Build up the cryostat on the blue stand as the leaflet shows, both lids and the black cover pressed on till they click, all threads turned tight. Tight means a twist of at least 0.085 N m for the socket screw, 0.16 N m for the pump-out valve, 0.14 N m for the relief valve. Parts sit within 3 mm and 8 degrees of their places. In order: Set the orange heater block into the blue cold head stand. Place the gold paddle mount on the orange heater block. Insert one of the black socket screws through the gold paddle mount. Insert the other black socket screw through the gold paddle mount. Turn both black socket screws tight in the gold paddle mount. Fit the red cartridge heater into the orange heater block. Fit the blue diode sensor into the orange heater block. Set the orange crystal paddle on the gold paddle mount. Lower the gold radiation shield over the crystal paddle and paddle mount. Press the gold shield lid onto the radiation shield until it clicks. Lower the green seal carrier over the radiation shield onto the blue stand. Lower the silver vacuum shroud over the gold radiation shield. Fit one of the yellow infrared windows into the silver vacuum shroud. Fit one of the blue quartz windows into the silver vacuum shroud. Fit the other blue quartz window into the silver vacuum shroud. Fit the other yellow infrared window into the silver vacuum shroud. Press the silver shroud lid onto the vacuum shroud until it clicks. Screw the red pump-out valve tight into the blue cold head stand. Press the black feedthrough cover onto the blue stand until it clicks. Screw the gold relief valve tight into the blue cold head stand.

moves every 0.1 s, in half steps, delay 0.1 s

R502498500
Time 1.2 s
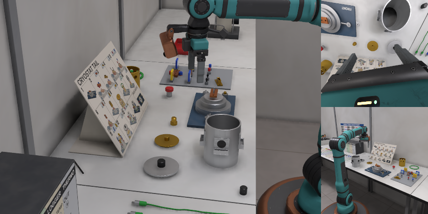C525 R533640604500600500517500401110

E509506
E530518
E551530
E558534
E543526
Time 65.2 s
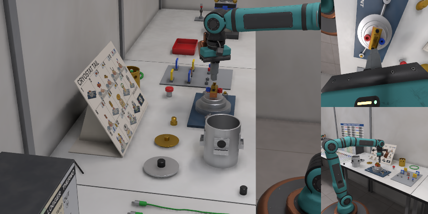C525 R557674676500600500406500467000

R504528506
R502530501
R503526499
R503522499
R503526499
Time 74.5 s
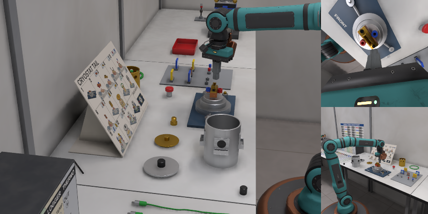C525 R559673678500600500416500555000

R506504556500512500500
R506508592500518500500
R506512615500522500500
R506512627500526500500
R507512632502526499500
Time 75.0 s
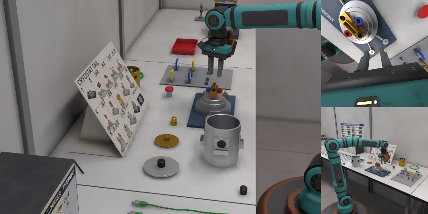C525 R560675693500600499422500563030

R508512633502526499500
R506512633501524499500
R508514633501524499500
R507514633503524500500
R506514633503526500500
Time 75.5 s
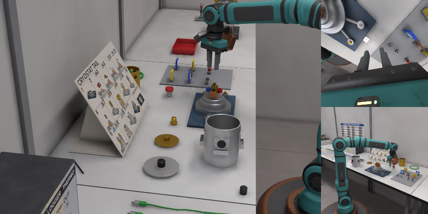C525 R561678721501600499435501576030

R507512633503526500500
R507512633502528501500
R510512632502530501500
R511508628502532501500
R510506622502532501500
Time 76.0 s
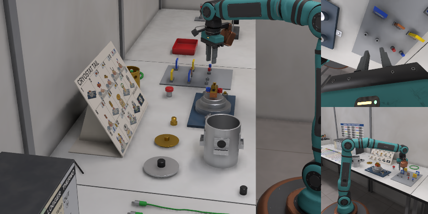C525 R562681749500600499452501588030

R507510600502526501500
R505520575502520501500
R503532545
R503540520
R504532506501502498500
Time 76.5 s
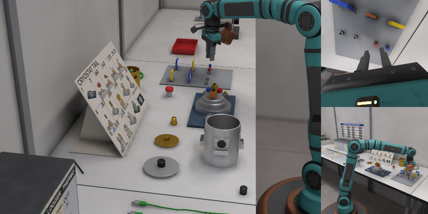C525 R563686766500600500466500594030

hold
R503504499
hold
hold
R500510500
R499524502499500502500
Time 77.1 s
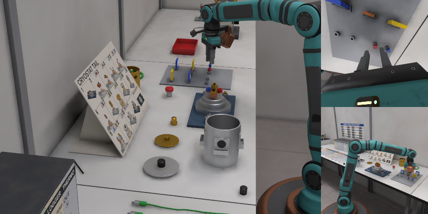C525 R563689767501600500467500594030

R499536502
R502538501
R503536499
R503532497
R501520498
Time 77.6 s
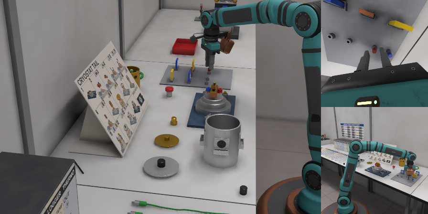C525 R563697767500600500467500594030

hold
hold
R503498499
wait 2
R503498499502500501470
hold
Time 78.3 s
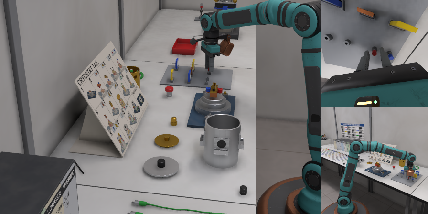C525 R563699767500600500467500594030

hold
hold
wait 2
R501478498
R502458494
R502444475500502500500
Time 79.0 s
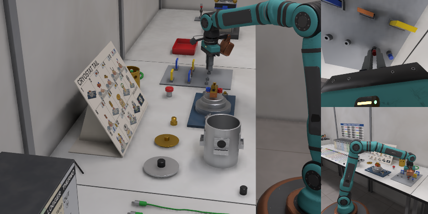C525 R563698767500600500467500594012

R505442451500504500500
R503450418500506500500
R503458391500508500500
R501464374500508500500
R504466369498510499500
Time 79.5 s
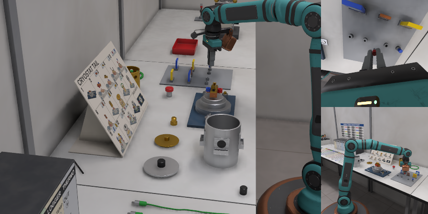C525 R563688754500600501470499596012

R502466369498510499500
R502466370498510499500
R502464368499510502500
R502464369500510502500
R502464369500510502500
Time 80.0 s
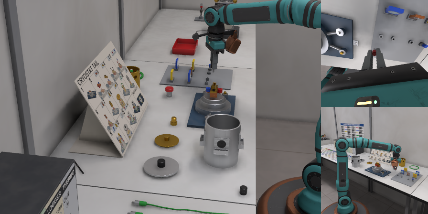C525 R563681726500600501478499597012

R500464369498510500500
R501464367498510500500
R501464368498508500500
R503464368500508502500
R503462369500508502500
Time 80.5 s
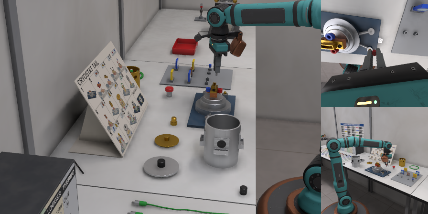C525 R563674699500600501485499599012

R501460371500510502500
R501462375498510500500
R499474393498508500500
R499488413498506500500
R499512444
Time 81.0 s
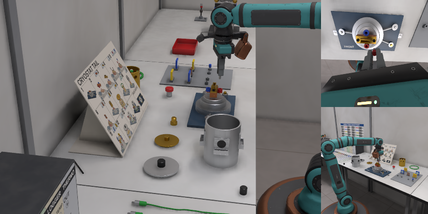C525 R563668674500600502491498600012

R501526468
R501526488
hold
hold
R502500500
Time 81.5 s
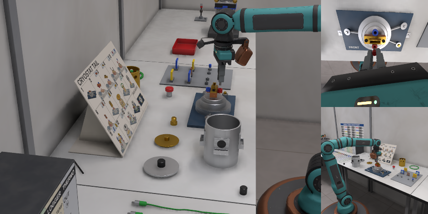C525 R563671668500600501492499600012

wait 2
R502508500
R504518500
R504522502
R504520500
R502516500
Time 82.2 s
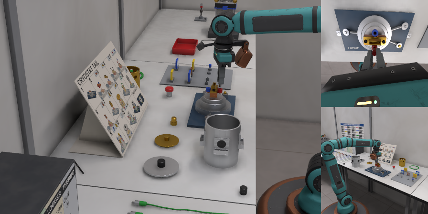C525 R563674668500600501492499600012

R502516500
R502518500
R502518500
hold
hold
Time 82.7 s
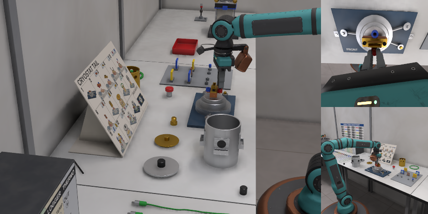C525 R563678668500600501492499600012

hold
R502502500500500498511
hold
hold
hold
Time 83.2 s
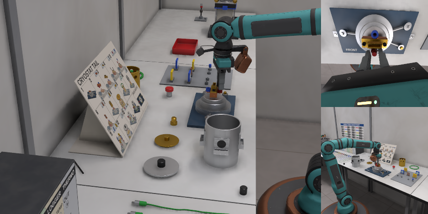C525 R563679668501600501492499600023

R502496498
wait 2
R502476500
R504458506
R506448527
R508456553
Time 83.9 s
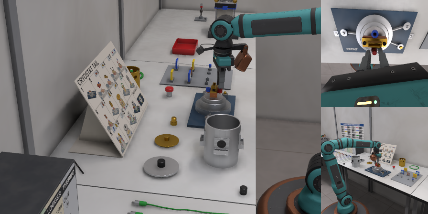C525 R563676668501600501492499600023

R511472589
R513488617500500500508
R511502635
R511510643500502500500
R506514645
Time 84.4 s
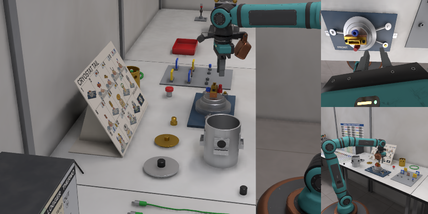C525 R565671686501600500492500600031

R507516645
R503518645
R503520645
R501520644
R501520644
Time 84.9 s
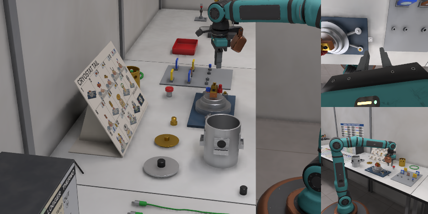C525 R565674717501600500493500600031

R502520642
R502520642
R502520642
R501518644502500502500
R503514645
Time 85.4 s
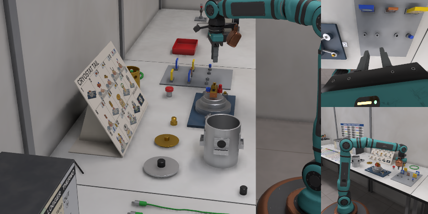C525 R565679747501600500493500600031

R504512641
R503518623
R503526600
R501538562
R502544532
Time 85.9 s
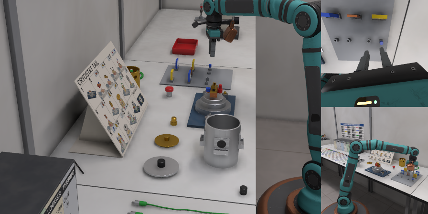C525 R565683775500600500493500600031

R501532510
R502516500
hold
hold
hold
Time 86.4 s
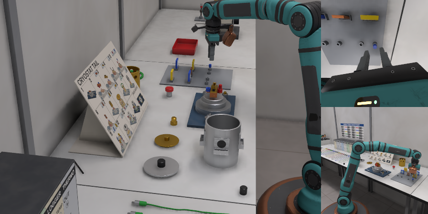C525 R565689779500600500493500600031

R500512500
R500526502
R500536502498500500500
R500538502
R502536500
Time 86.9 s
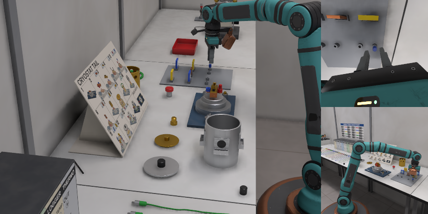C525 R565694780500600500493500600031

R502532500
R502520498
hold
R502500498
hold
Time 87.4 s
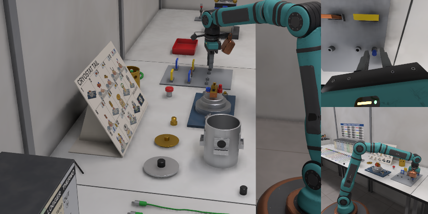C525 R565699780500600499493501600031

hold
R502496498502500500470
hold
hold
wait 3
R502476498
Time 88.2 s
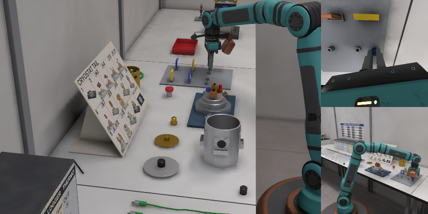C525 R565699780500600500493500600011

R501458492
R498442470
R494444439
R491454403
R489462379498500500500
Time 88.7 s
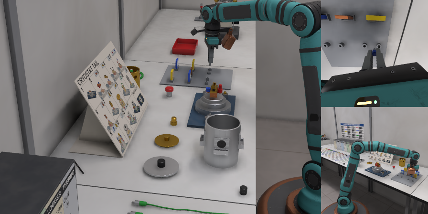C525 R564691774500600500493500600011

R486468365
R484470358
R484470359
R486468357
R486466359
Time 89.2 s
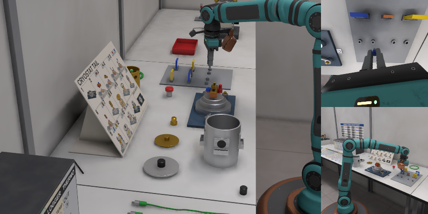C525 R561685746500600500493500600011

R484466359
R484466358
R484468359
R484466359
R484466359
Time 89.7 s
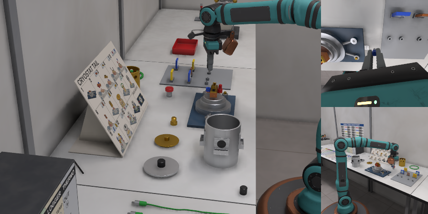C525 R557678716500600500493500600011

R484464358
R486464359
R486460361
R484458364
R487466379
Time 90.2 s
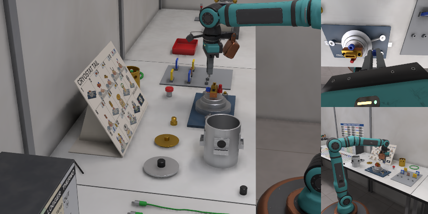C525 R554671687500600500493500600011

R489482399
R493506433
R495524462
R499526484
hold
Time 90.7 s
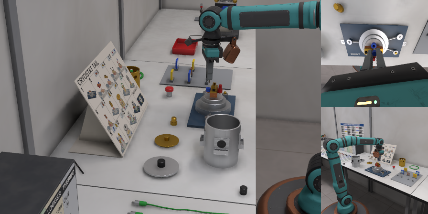C525 R552671671500600500493500600011

hold
R502498500
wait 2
R502506500
R502516498502500502500
R502520498
R502520498
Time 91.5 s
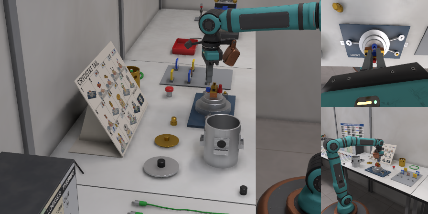C525 R551673670500600500493500600011

R500516500
R502516500
R502516500
R502514500
R502510498
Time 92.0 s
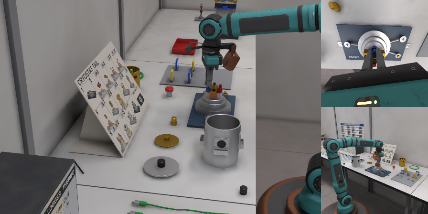C525 R551678670499600500493500600011

hold
hold
R502500498500500500511
hold
hold
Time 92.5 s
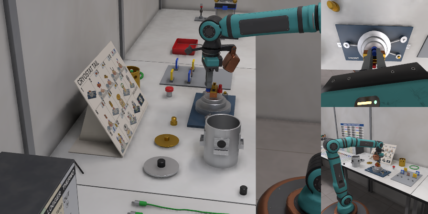C525 R551679670499600500493500600022

R502498500
hold
hold
hold
hold
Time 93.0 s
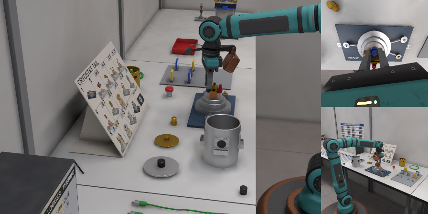C525 R551679670499600500493500600022

hold
R502476500
R502458502
R497448516500502502500
R493458536498504504500
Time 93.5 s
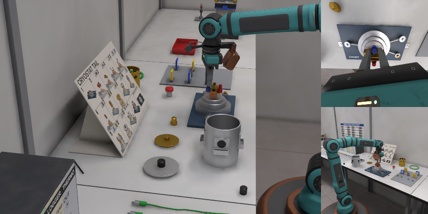C525 R551675671499600500493500600022

R485476569497508508500
R482496599497510510524
R482508621499512512500
R483516631500512510500
R487516636502512510500
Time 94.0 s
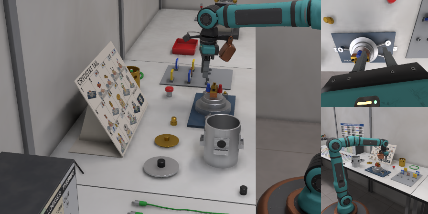C525 R548672688493600499499501600046

R488516638502510510500
R490518638502510510500
R490516638502510510500
R490518637504510510500
R490516637505510510500
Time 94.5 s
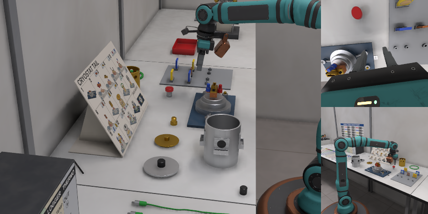C525 R545676717486599499506501600046

R490516637505510510500
R487514638503510510500
R487512636503512510500
R489508630503510510500
R490512614503510508500
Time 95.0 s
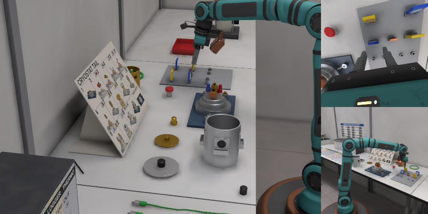C525 R542680746480598502514501599046

R493522590503508508500
R496536553
R498542527
R501530506
hold
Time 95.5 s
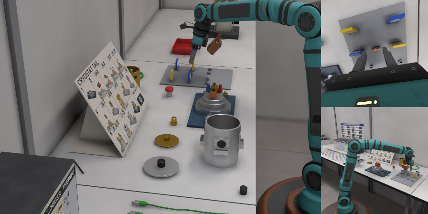C525 R541687761476597504518500598046

hold
hold
R502514502
R500528502500502500500
R500540502
R502542502
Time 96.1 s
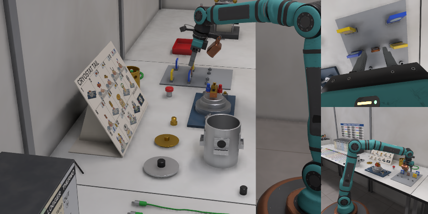C525 R541690761476597505518500598046

R502540500
R502536500
R502524498
hold
hold
